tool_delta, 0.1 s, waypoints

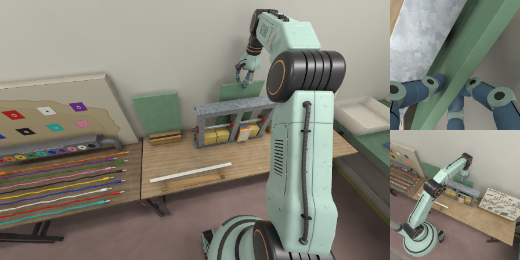R 240 383 623, -2 100 4, -21 -4 98, 5, tips 0 -18 146, 5 4 146, -5 4 146. Base. Head -12 50. Camera 759, 0 77 64, 100 0 0

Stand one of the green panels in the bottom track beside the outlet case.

R433499498500499500531t500531481i466479465m532480467 B500500500 E503500
